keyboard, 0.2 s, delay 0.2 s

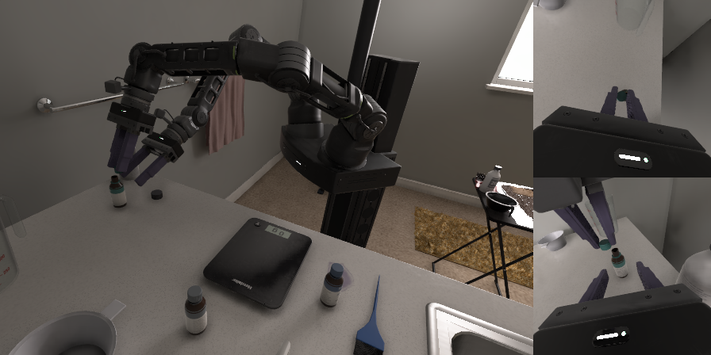R -331 391 663, -49 44 -75, -84 0 54, 61. L -338 334 616, -24 88 -40, -85 1 53, 21. Camera 456, 4 48 88, 100 -8 0

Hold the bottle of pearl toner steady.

L> a1 x21
